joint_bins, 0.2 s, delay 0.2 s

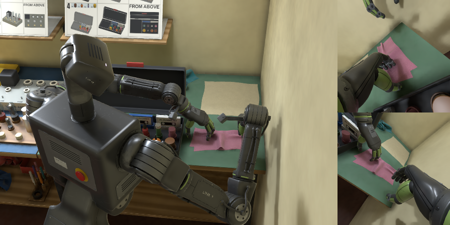R joints 27 34 2 112 54 -99 -12, 473 -286 941, 1 0 -100, 84 54 1, 49, tips 14 15 125, 21 79 125, 4 79 126, -12 80 122, -28 82 110. L joints 71 15 -88 83 68 -48 8, 494 -88 837, 0 -1 -100, -45 89 -1, 59, tips 15 -10 125, 21 -83 126, 4 -83 126, -13 -84 121, -27 -86 109. Torso joints 403. Base. Camera -544 -718 1953, 62 46 -63, 57 -82 -4

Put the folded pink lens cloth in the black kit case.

128 128 128 128 128 128 128 131 128 128 128 128 128 128 128 128 128 128 128 128 128 128 128 127 128 128 127 128 129 127 157 128 128 128 128 128 127 128 127 128 128 128 128 128 128 128 128 128 128 128
